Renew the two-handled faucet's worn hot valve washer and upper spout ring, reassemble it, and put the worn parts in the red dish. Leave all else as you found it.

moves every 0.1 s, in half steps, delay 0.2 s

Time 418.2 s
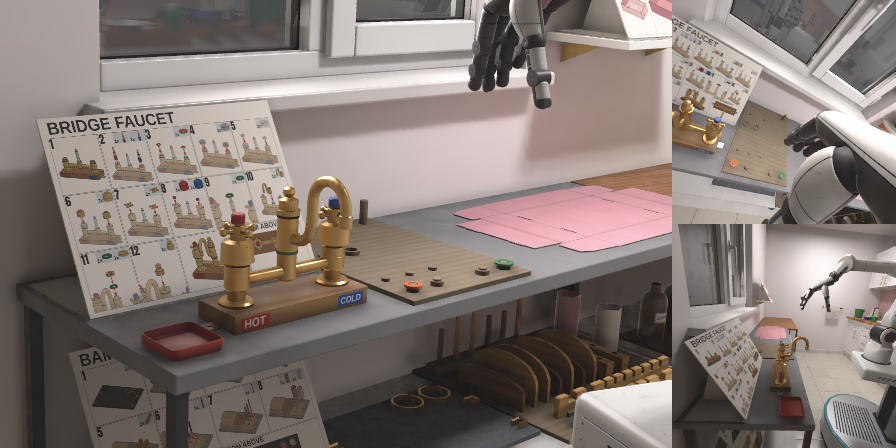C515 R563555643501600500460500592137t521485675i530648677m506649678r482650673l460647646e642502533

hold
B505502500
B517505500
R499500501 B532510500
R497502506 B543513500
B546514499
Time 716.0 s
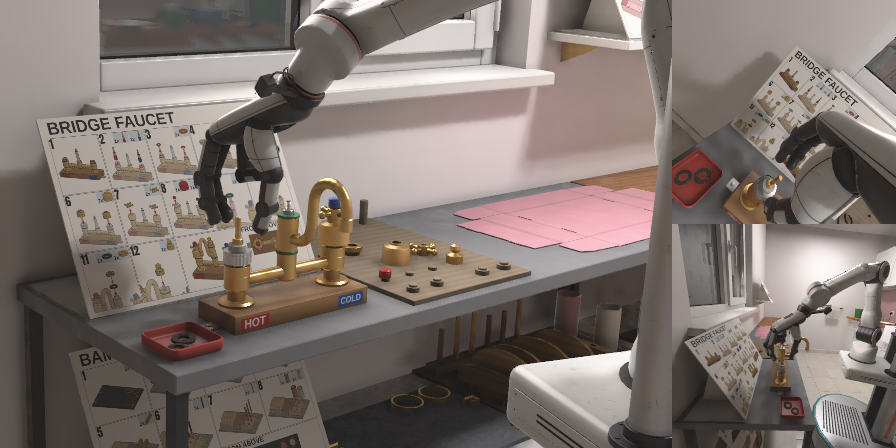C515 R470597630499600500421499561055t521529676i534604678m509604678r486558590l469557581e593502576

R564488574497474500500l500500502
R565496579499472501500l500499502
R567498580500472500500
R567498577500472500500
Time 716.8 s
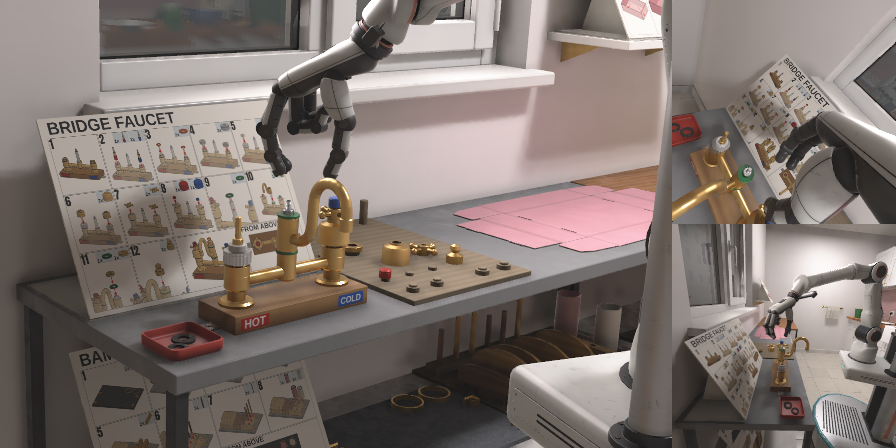C515 R496588659499600499404499527055t521529676i534604678m508604678r486557593l469555585e599502584

R566520583500478497500
R561538580500486497500
R557552578500492497500
R553562574
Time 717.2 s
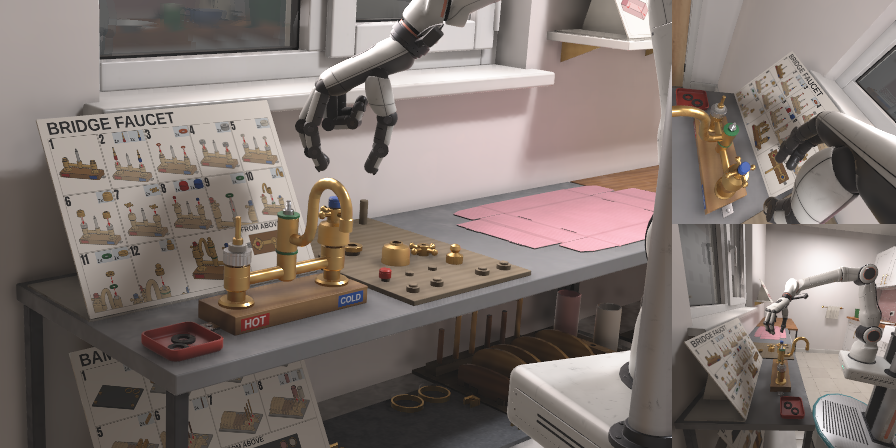C515 R510591676499600499400499509055t521529676i534604678m509604678r486557593l469555585e597505595

R550566571
R547566571
R546562567
R540554558
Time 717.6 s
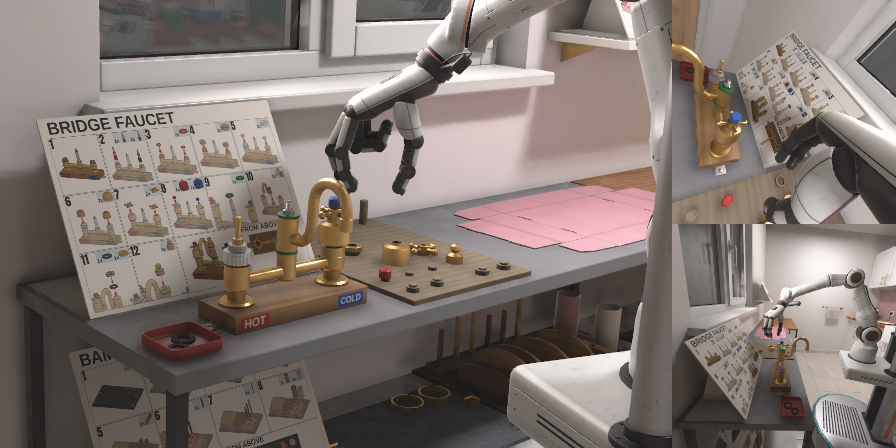C515 R520603690500600498400500506055t521529676i534604678m509604678r486557593l469555585e596509605

R534544548
R522530532
R514516517
hold
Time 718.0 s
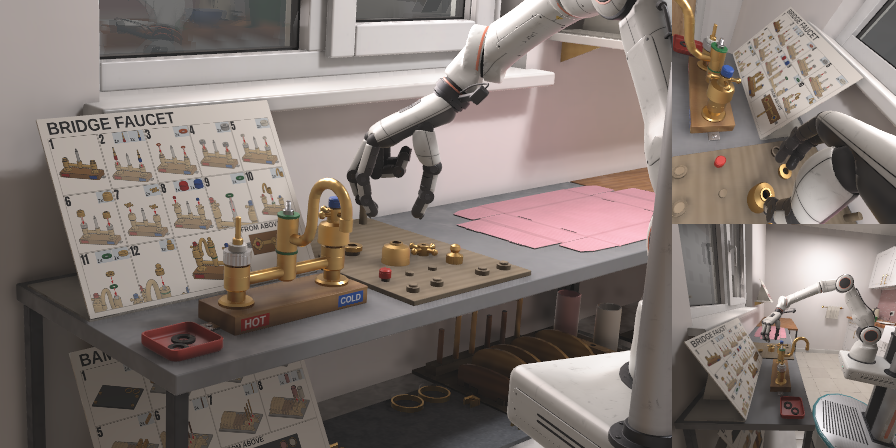C515 R529616703500600498400500506055t521529676i534604678m509604678r486557593l469555585e596516617

R503498500
hold
hold
R500508497
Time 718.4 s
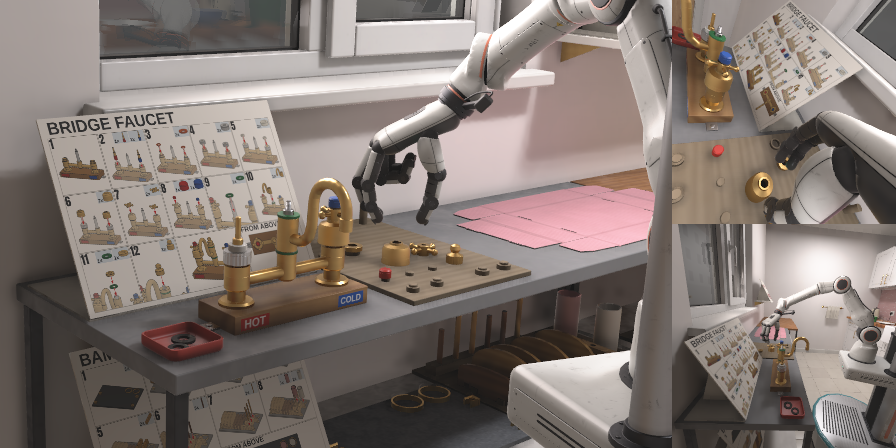C515 R531618706500600499400500507055t521529676i534604678m509604678r486557593l469555585e596517619

R499518496
R499532493
R497542491
R500548492
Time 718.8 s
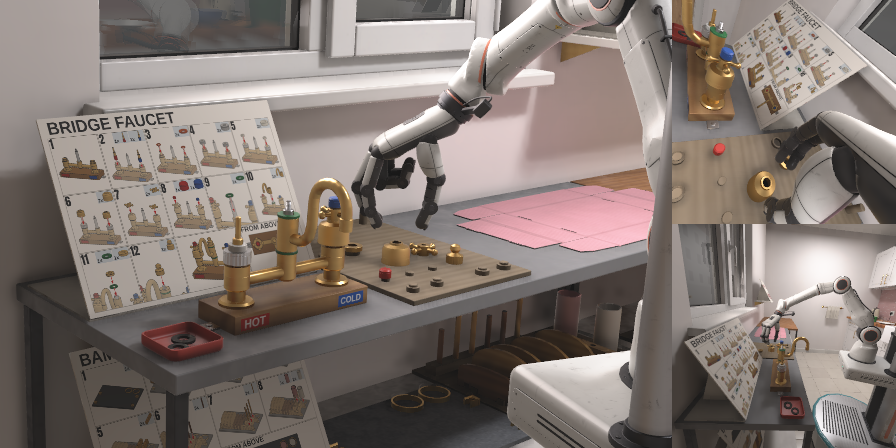C515 R531621706500600499400500507055t521529676i534604678m508604678r486557593l469555585e595517619

R500544494
R500532497
R500520497
R501508499
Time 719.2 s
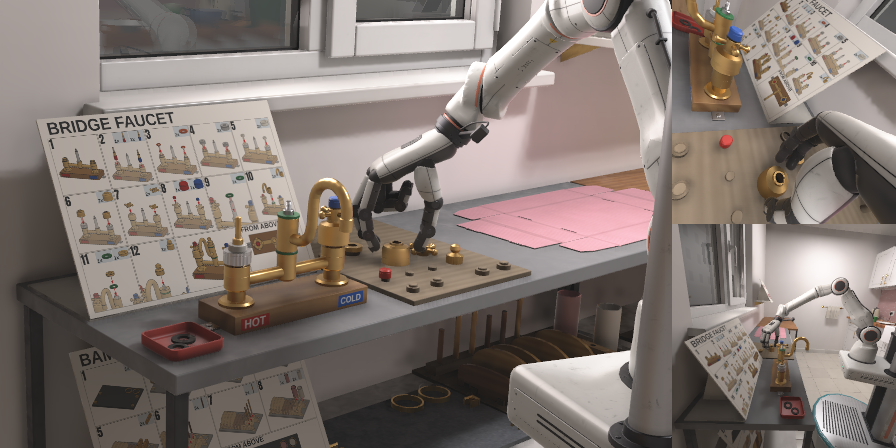C515 R530631704500600499400500507055t521529676i534604678m509604678r486557593l469555585e594519621

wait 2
Rt500503500i500497500m500498500
Rt500505500i500494500m500496500
Rm500496500
Rt500504500i500494500m500496500
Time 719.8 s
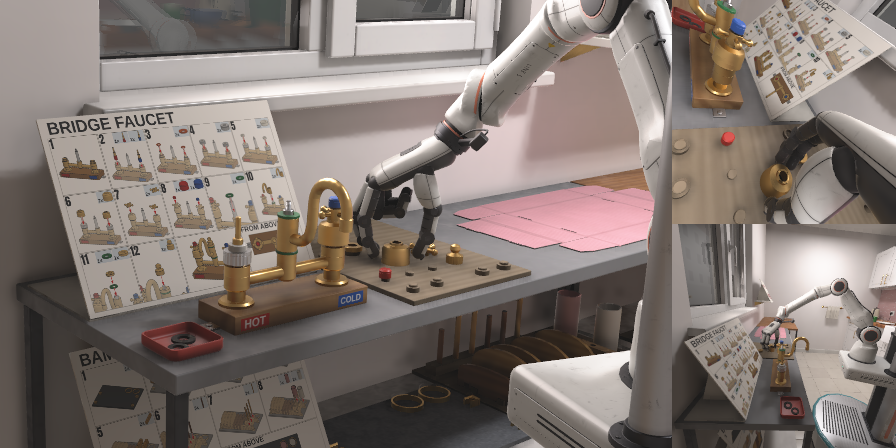C515 R530633704500600499400500507053t521529676i534603678m508604678r486557593l469555585e594520622

Rt500504500i500494500m500496500
Rt500499500i500499500m500496500
Rm501496500
Rm501496500
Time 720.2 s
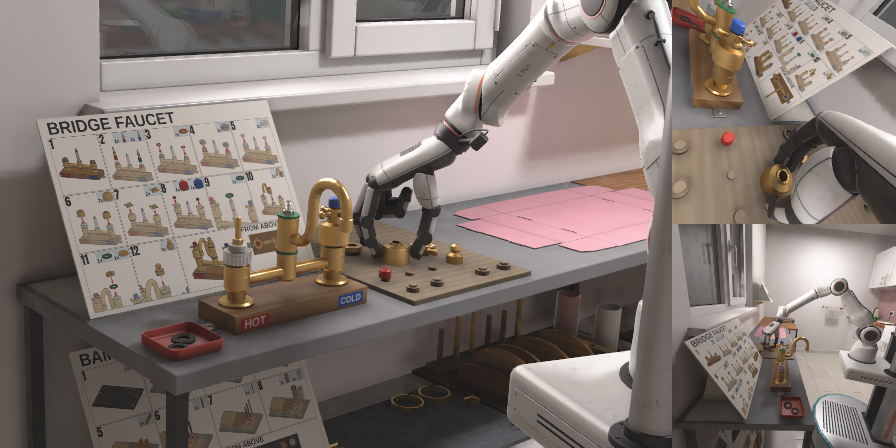C515 R530633704500600499400500507043t521533677i534597679m508598678r486557593l469555585e594520622

Rm500496500
Rt500504499i499497499m499500500
Rt501510499i499495499m500499499r500500498l501500497
Rt501514497i499493498m500497498r500500496l501501496
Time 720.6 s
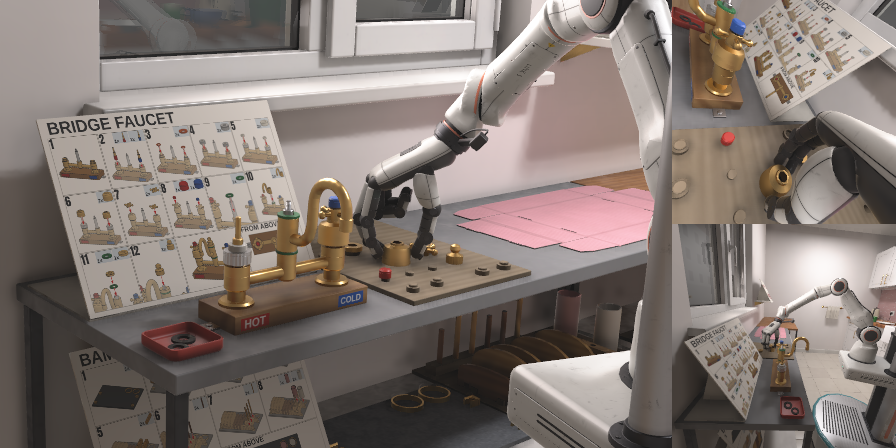C515 R530633704500600499400500507043t521532676i534597678m509595678r486557593l469555584e594520622

Rm500495498r500500496
Rt501512498i499492499r500500496l501501496
Rr500500496
Rr500501496l501501497
Rt501510498i499493498m500496499r499501496l500501497
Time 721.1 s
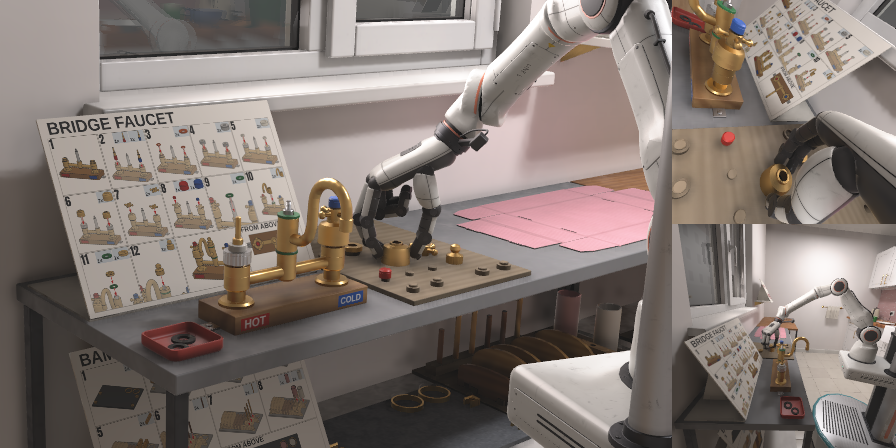C515 R530633704500600499400500507040t521534676i534596678m509594677r486557588l470557579e594520622

R501496499t500508498i499494498m500497499r499501496l500501497
R501484499r499501496l500501497
R500468497r500501497l500501497
R495446488t501510498r500502498
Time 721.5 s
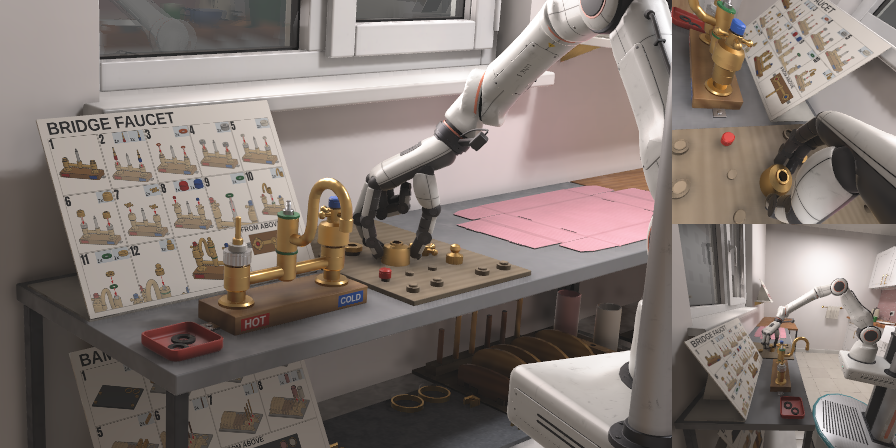C515 R530632704500600499400500507041t521533676i534596678m509594677r486558583l470558575e594520622

R487430477t501512498i499493499m500496499r500502498
R473420459t501513498
R465420445r499502499
R460422436
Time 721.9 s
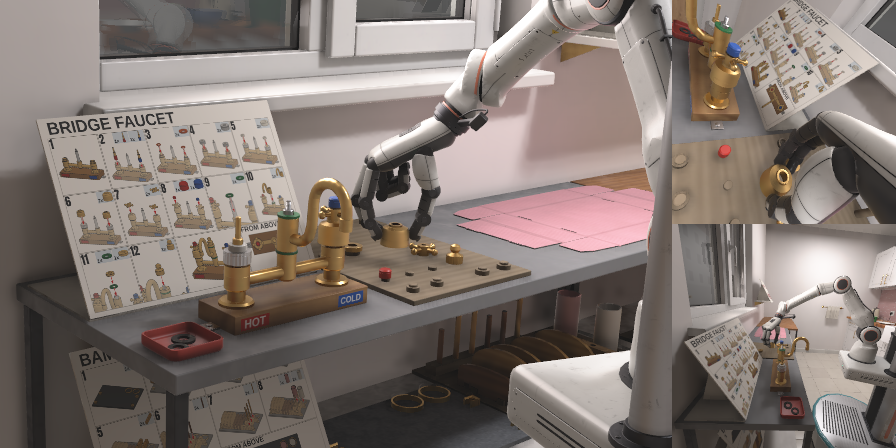C515 R528620701500600499400500507040t521534676i534596678m509594677r486560580l469559573e595514614

R458422435i499492498m500495498
R457422436
R457424436
R454432433
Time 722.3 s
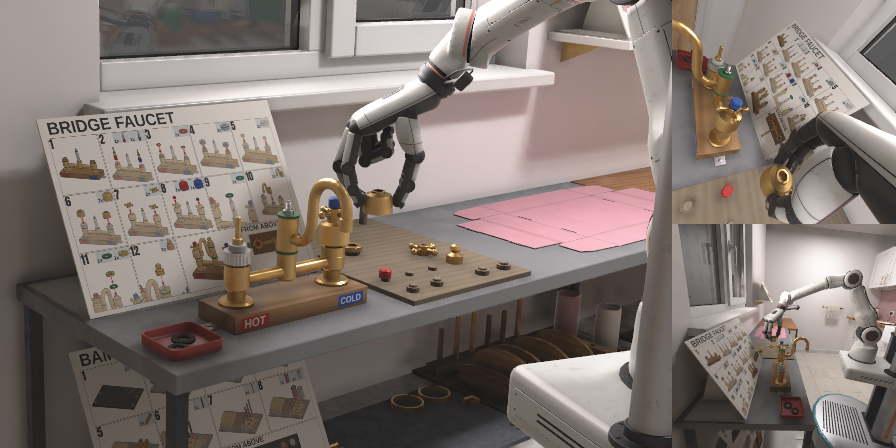C515 R518603688500600500400500507040t521534676i534596678m509594677r485561580l469559573e596508601

R449442427
R440460421
R436476417
R435490416
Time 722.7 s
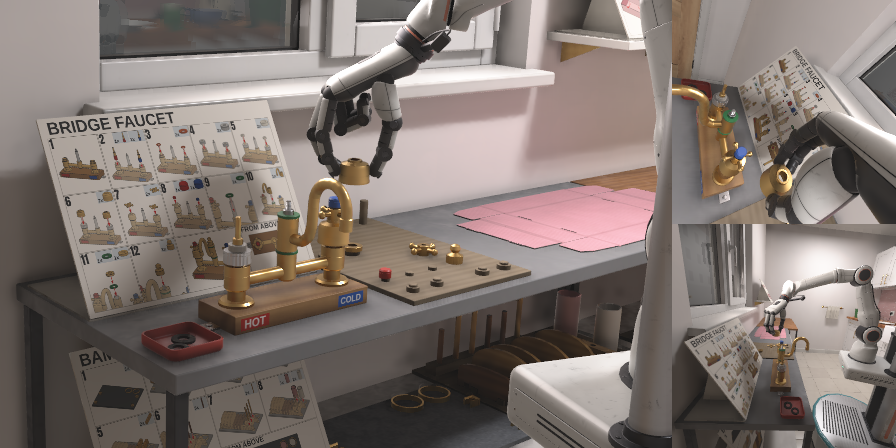C515 R507590673500600500400500507040t521534676i534596678m509594677r485561580l469559573e597504592

R434494417
R434498417
R434496417
R432496416
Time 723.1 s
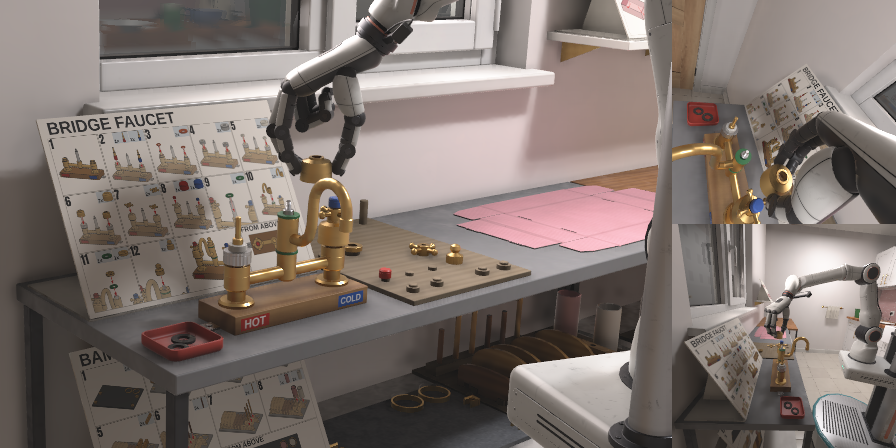C515 R492588656501600499400501507040t521534676i534596678m509594677r485561580l469559573e595503586

R434498417
R436508423
R443522430
R466546455
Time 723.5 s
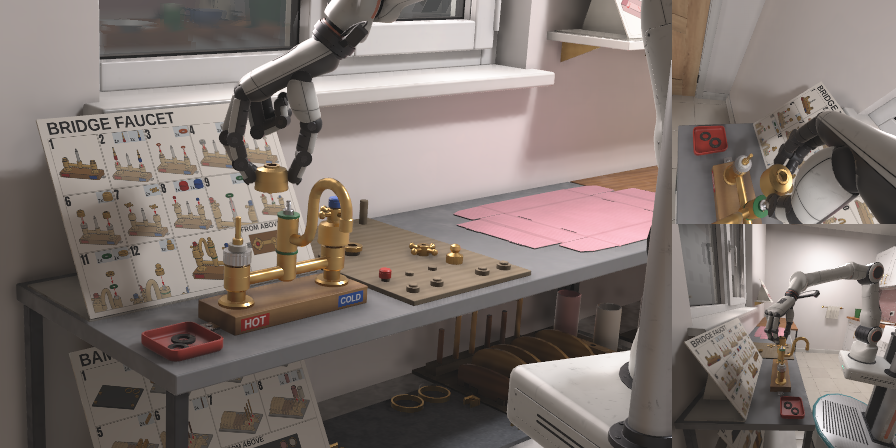C515 R476589638501600499400501507040t521534676i534596678m509594677r485561580l469559573e591503583

R488562481
R500554497
R503534500
R504516502
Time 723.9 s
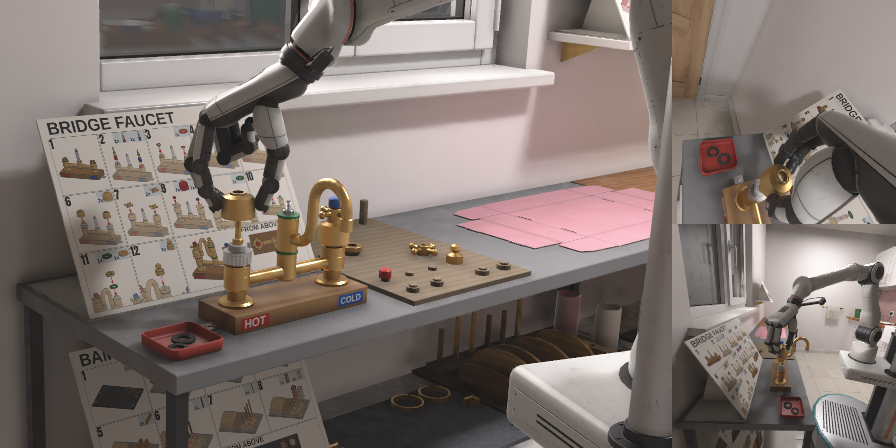C515 R469599630501600499400501506040t521534676i534596678m509594677r485561580l469559573e587505584

hold
hold
hold
hold
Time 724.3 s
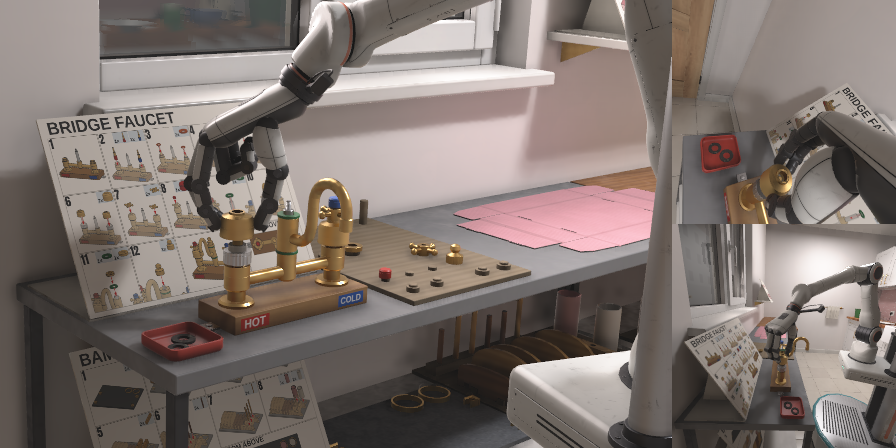C515 R469603630500600499400500507040t521534676i534596678m509594677r485561580l469559573e587505584

hold
R504498499
R506502497
R506504497501500501500
R504506499
R501506499t502512498m500496499
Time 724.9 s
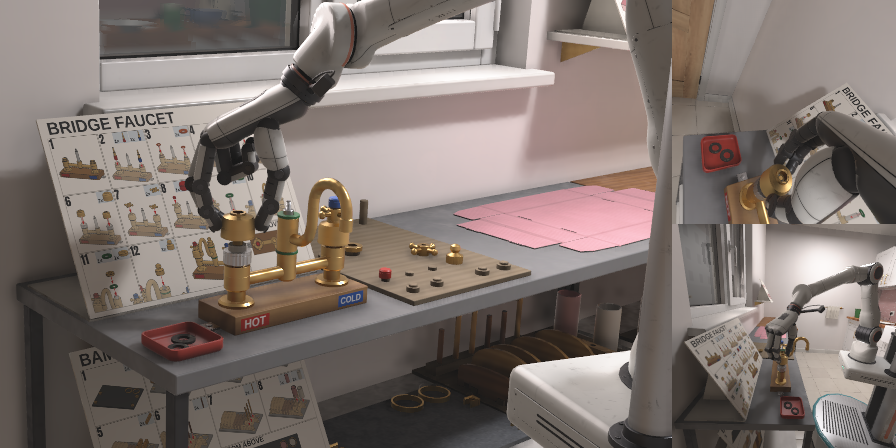C515 R469603630499600500400500507040t521534676i534596678m509594677r485561580l469559573e587505584

R501508499
R503508500
R503508500
R503506500
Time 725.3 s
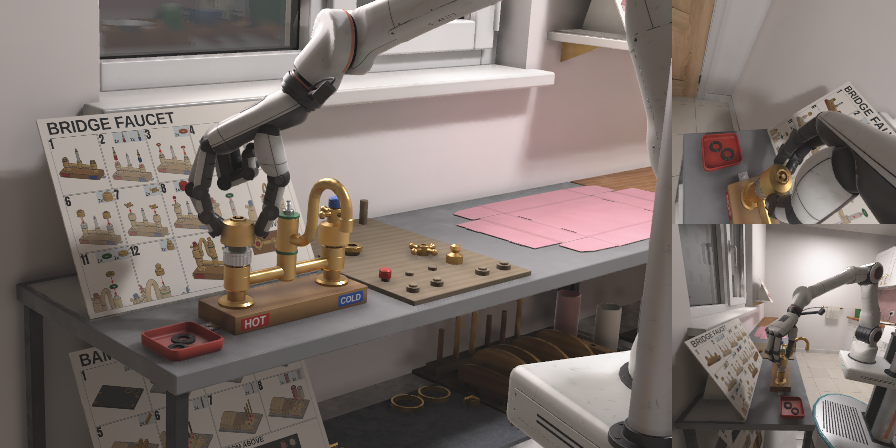C515 R469605630499600500400499507040t521534677i534596678m509594677r485561580l469559573e587505584

R501506499
R501504499
R503504500
R503504500
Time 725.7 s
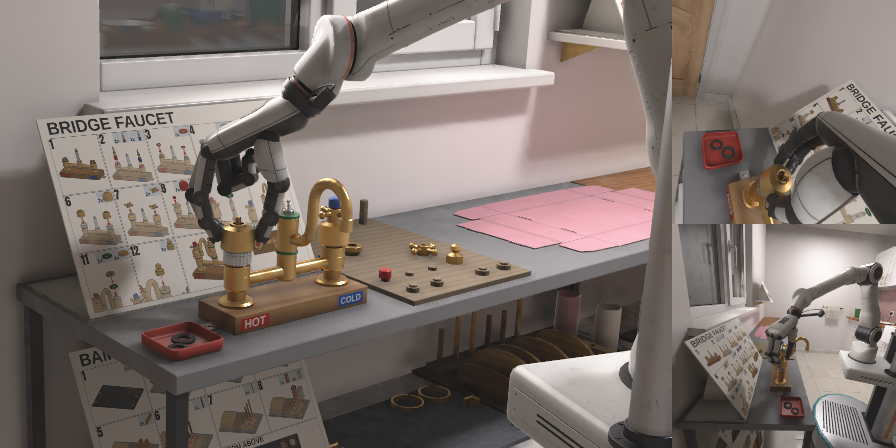C515 R469607630499600500400499506040t521534677i534596678m509594677r485561580l469559573e586505584

R503504500
R503504497
R503504497
R503504500
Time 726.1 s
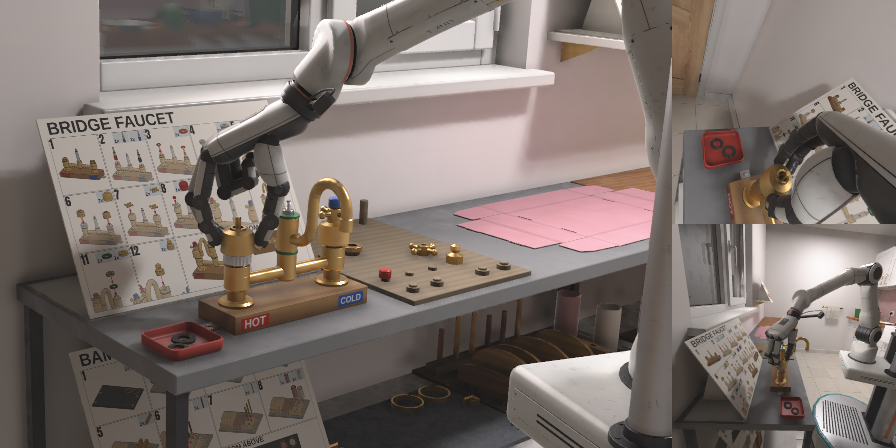C515 R469609630499600500400499507040t521534677i534596678m509594677r485561580l469559573e586505585

R503504500
R503504500
R501504499
R503504500
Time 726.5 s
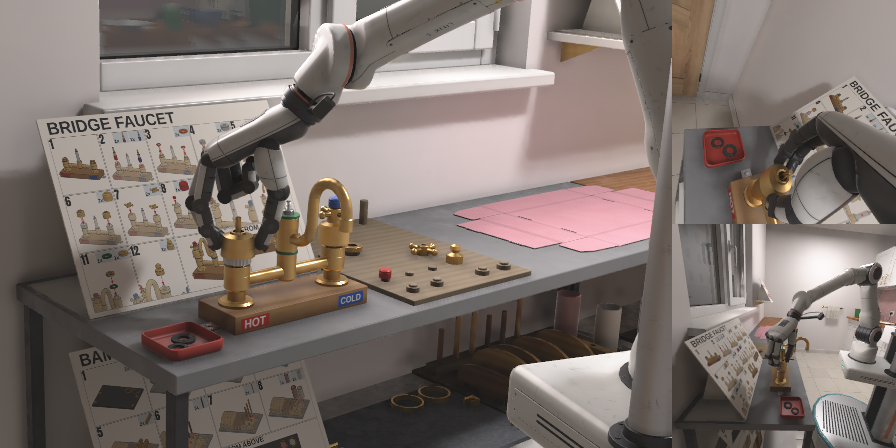C515 R469610630499600500400499507040t521534677i534596678m509594677r485561580l469559573e585506585

R503504500
R503502500
R501502499
hold
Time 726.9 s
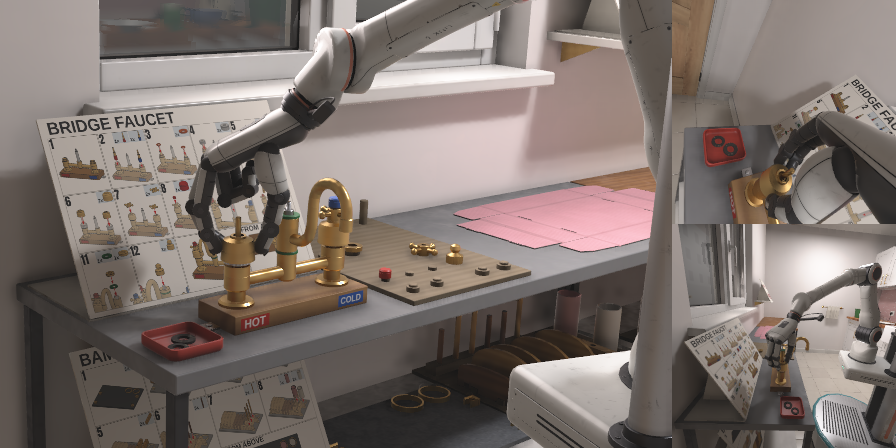C515 R469611630499600500400499507040t521534677i534596678m509594677r485561580l469559573e585506585

hold
hold
R503498500t501506499i500496499m500498499
R503500500t500499500i500499500m500499500
Ri500501500m500501500
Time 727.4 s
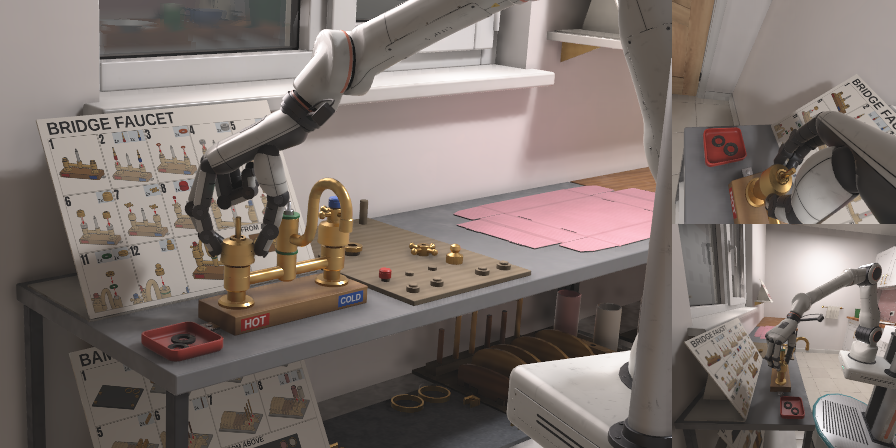C515 R469612630499600500400499507040t521534677i534596678m509594677r485561580l469559573e585506585

Rt500499500i500502500m500502500
Rt500499500i500503500m500503500
R501496499t500497500i500503500m500503500
R501484499t500494500i500507500m500508500r500497504l500499502
R503468500t500496500i500505500r501496505l501497508
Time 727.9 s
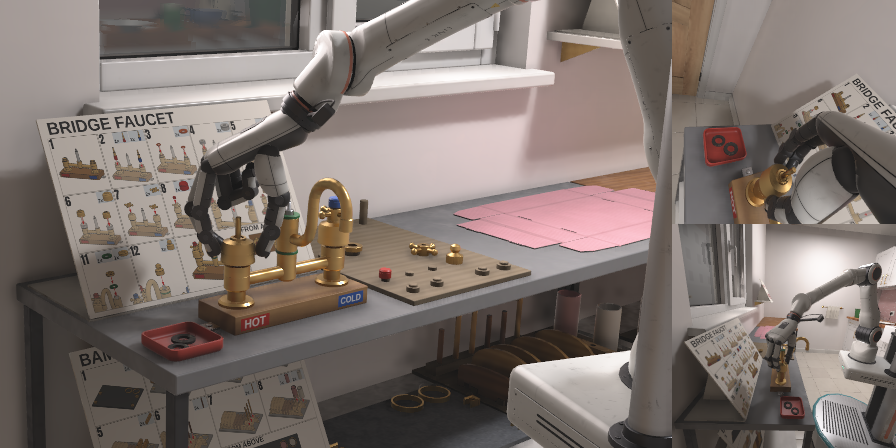C515 R469612630499600500400499507046t521531677i534599678m509597678r485561580l469559573e584506585

R503444500t500499500r500498509l500499506
R504424502r500499507l500499503
R512408510r500500506l500500502
R526412525l501500502
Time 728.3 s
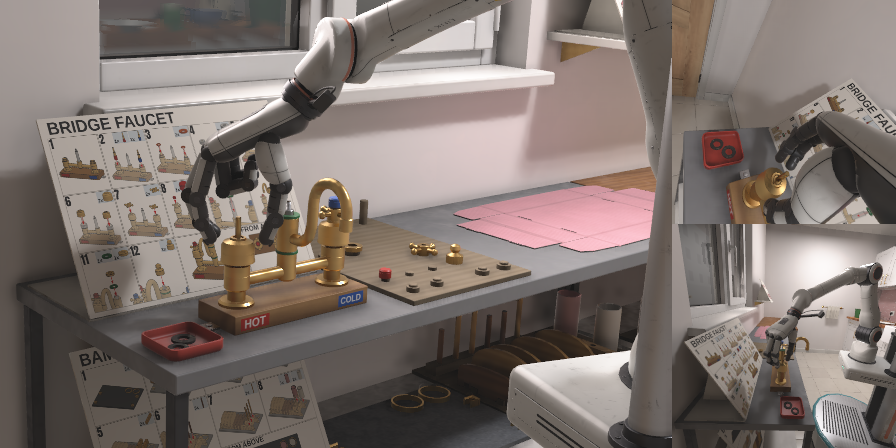C515 R469604630499600500400499507056t521527677i534605678m509604678r486558588l469557579e588504583

R545440551r500500503l501500502
R563476573l501500502
R571496582r500500502l500500502
R575500583l500500502
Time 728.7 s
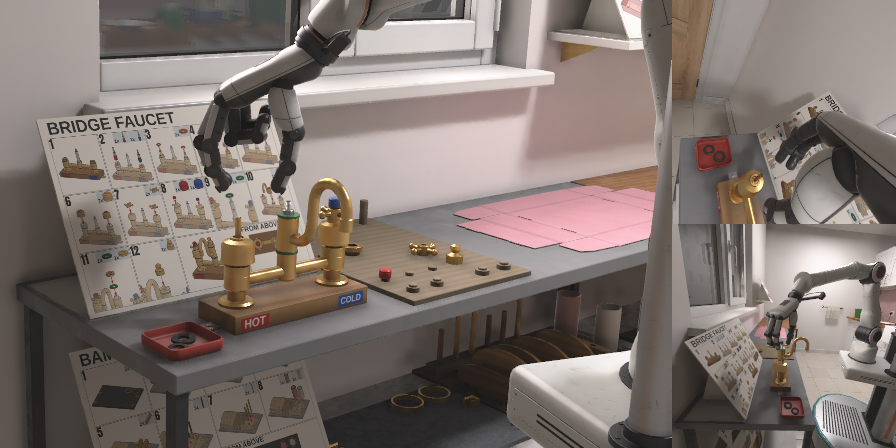C515 R476588638499600500400499507056t521528677i534605678m509604678r486557593l469557581e594503583

R574498582l500499502
R572498583l501499501
R573500585l501499501
R572504583
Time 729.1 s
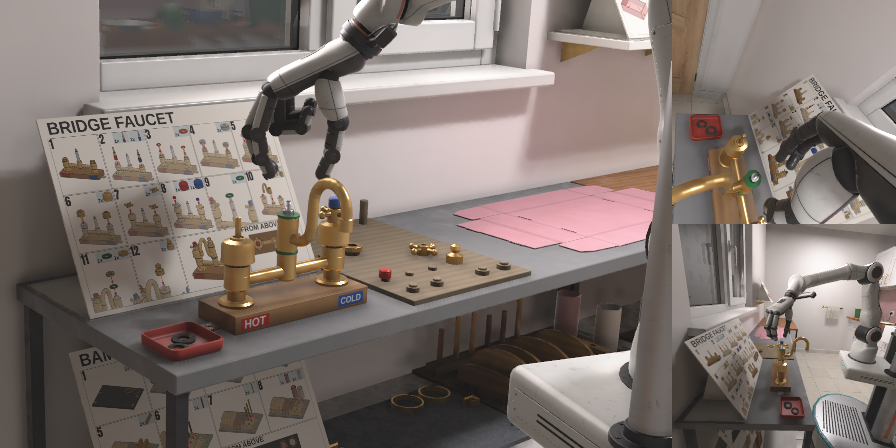C515 R490588653498600500400498506056t521528677i534605678m509604678r486557594l469556584e596503585

R563512586
R555524591
R539540592
R524554590
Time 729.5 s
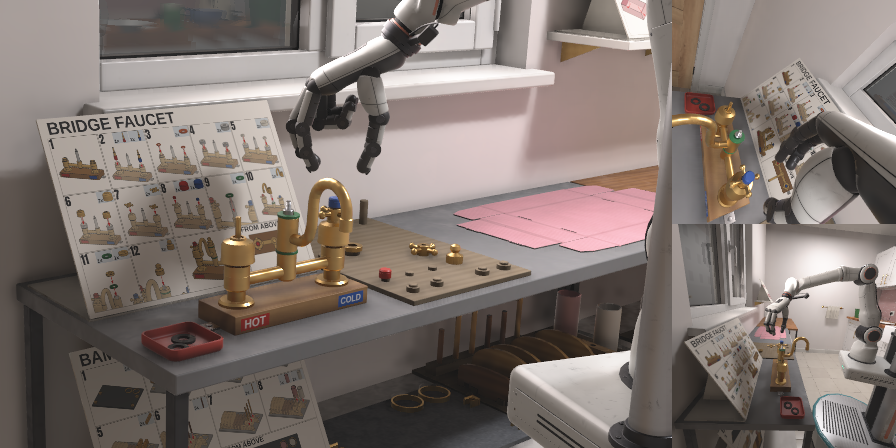C515 R507590673499600500400499506056t521528677i534605678m509604678r486557594l470555585e596505594

R511562588
R505564585
R505564585
R507562584
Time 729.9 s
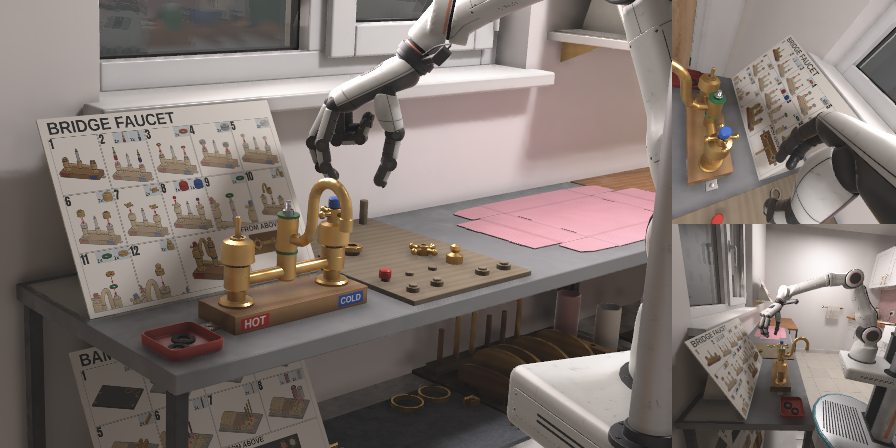C515 R512602693500600499400500506056t521528677i534605678m509604678r486557594l470555585e591513611

R506554574
R505548564
R503532544
R500520527
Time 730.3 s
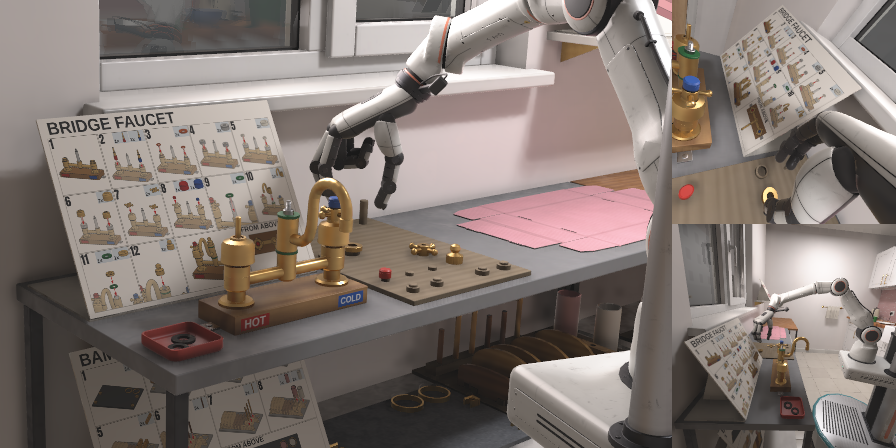C515 R513615710500600498400500506056t521528677i534605678m509604678r486557594l470555585e587525625

R501506513
R501502501503500500500
hold
hold
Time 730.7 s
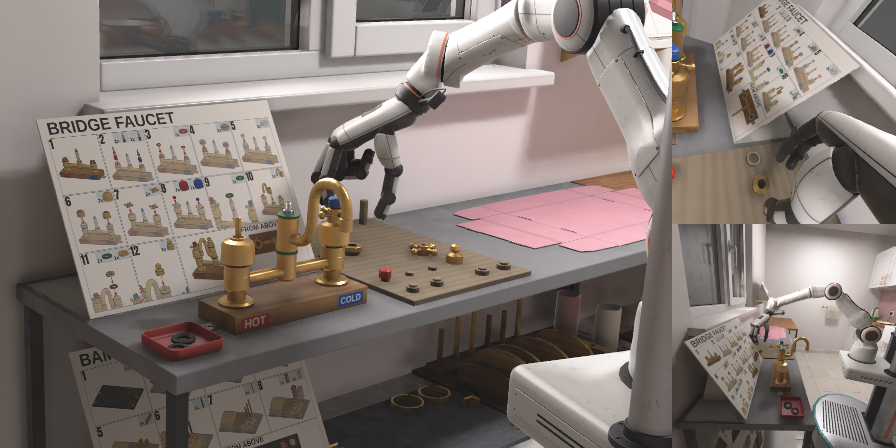C515 R514619716500600499400500506056t521528677i534605678m509604678r486557594l470555585e587528628

R500506497t500503500i500496500m500498501
R499518496t500505500i500494500m500496501
R497532491t500505500i500494500m500495500
R496542490t500501500i500498500m500499500
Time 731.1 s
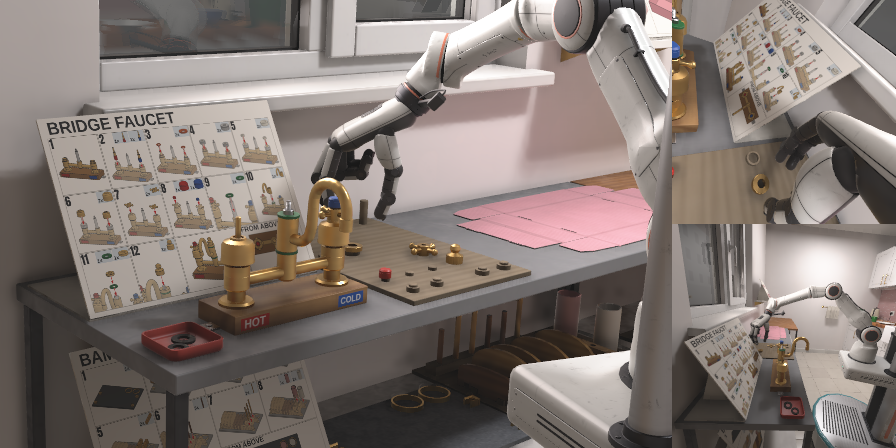C515 R513620715500600500400500506054t521529677i534604678m509604678r486557594l470555585e587527628

R496544493t501508499i499495499m500495499r500500498l500500499
R499542496t500502500i500500499m500498500r500500499l501500500
R502532496t500505499i500497499m500497499l500500499
R503520497t500498500i500502500m500501500r500500501l500500501
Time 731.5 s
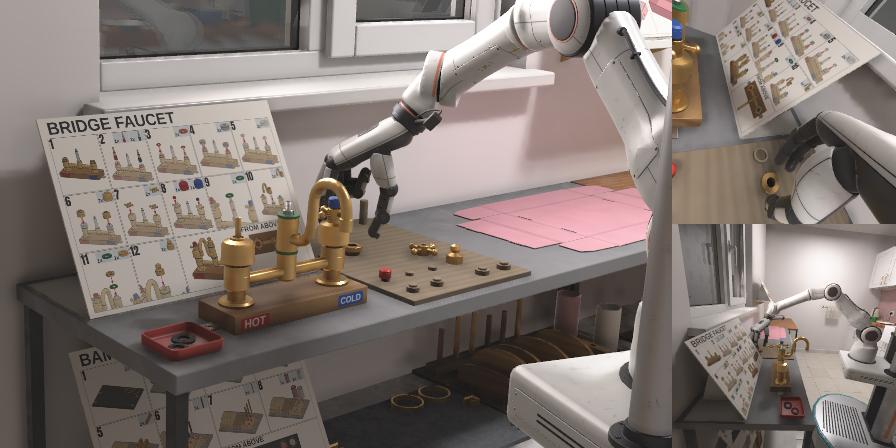C515 R512630714500600500400500506040t522536676i534596678m509598678r486557593l470555584e585530629

R501508499
hold
hold
hold
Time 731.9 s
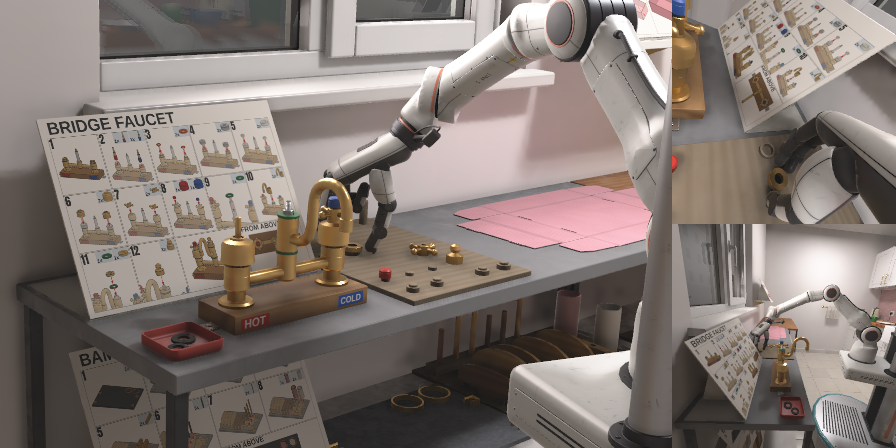C515 R512634714500600500400500506041t521536676i534597678m509598678r486557594l470555585e585531630

Rt500504500i500497500m500495500
hold
Ri500497500m500495500
Rt500503500i500497500m500495500
Ri500497500m500495500
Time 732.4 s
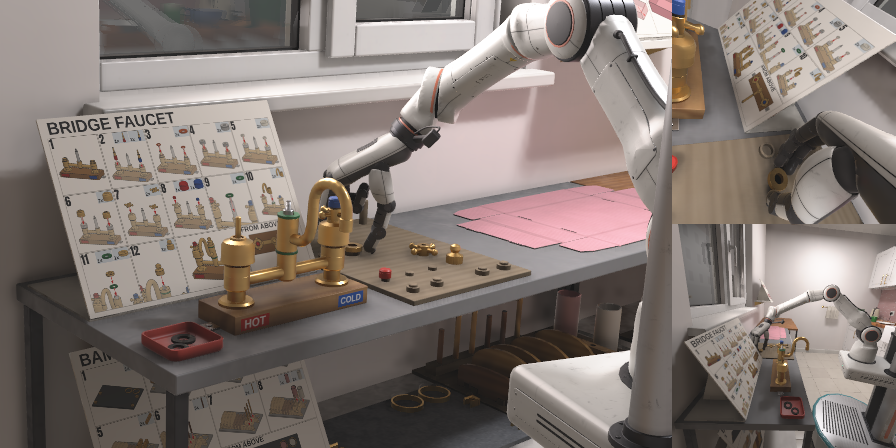C515 R512634714500600500400500506035t522539676i533595678m509594678r486557594l470555585e585530630

Rt500503500i500496500m500495500
Rt500499500m500495500
Rt500498500i500500501m500501500
Rt500503499i500501500m500499499r500500499l500500499
Rt500509498i500498499m500498498r500500496l501501496
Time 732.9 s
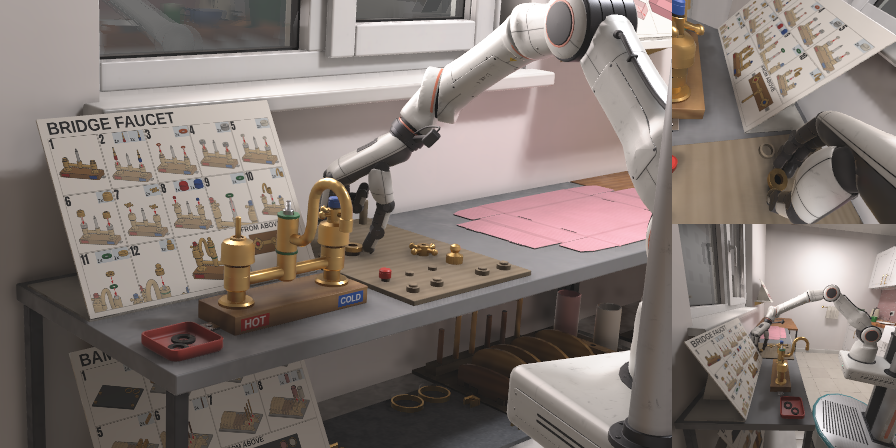C515 R512634714500600500400500506029t522539676i534591678m509588678r486557594l470555585e585530630

Rt500508499m500496499
Rr500500496l501501496
Ri499497499r500500496l501501496
Rt500507498m500495498r500500496
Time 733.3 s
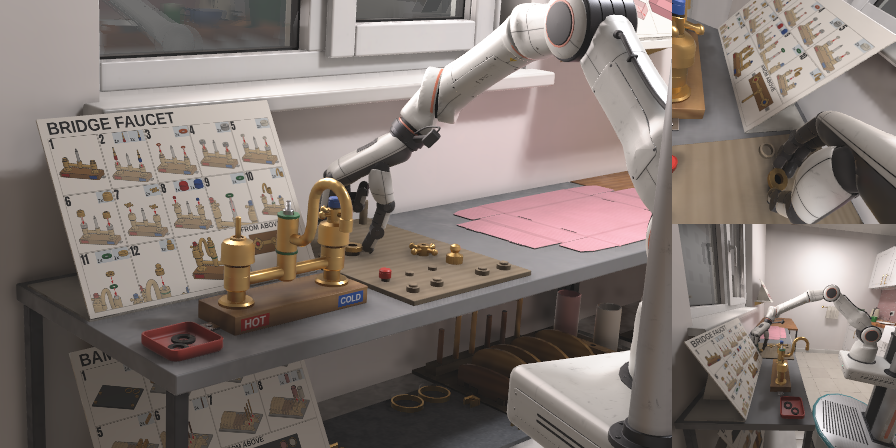C515 R512634714500600500400500506028t522541676i534591678m509588678r486557590l470556581e585530630

Ri499496499r500501496l500501497
Rr500501496l500501497
Rr499501496l500501497
R501490499t500508499r499501496l500501497
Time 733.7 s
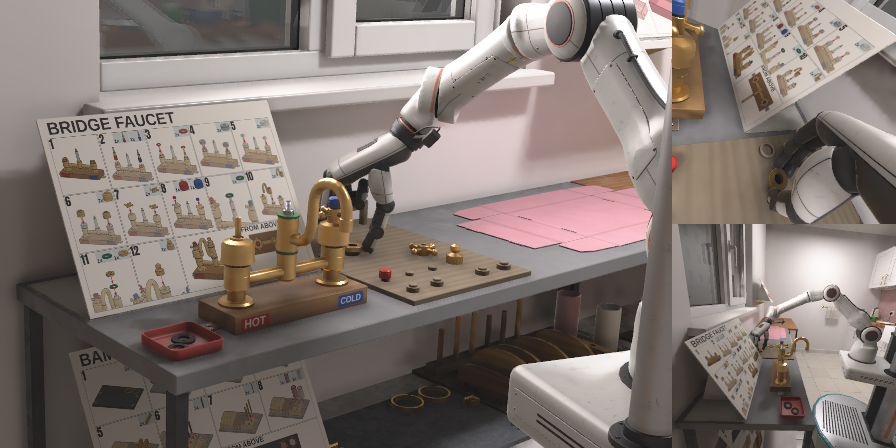C515 R512634714500600500400500506027t522541676i533591677m509588678r486557586l470557577e585530630

R501478499l500501497
R502458493r500502498l500501498
R502440482
R500428462
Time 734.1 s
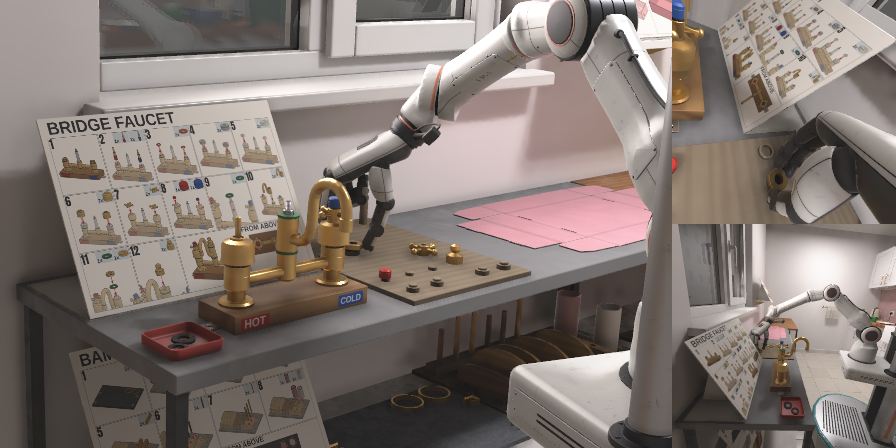C515 R512631714500600500400500506027t522541677i533591677m509588678r486559581l469559573e586529628

R496422440r499502499
R497424426
R498424422
R498424422
